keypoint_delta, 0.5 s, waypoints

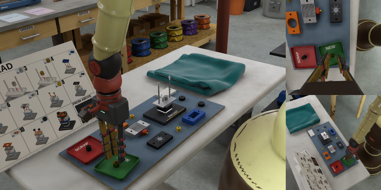R -107 571 727, 0 100 0, 74 0 -67, 27. Camera 631, -3 47 88, 100 6 0

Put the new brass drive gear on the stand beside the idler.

R497522500
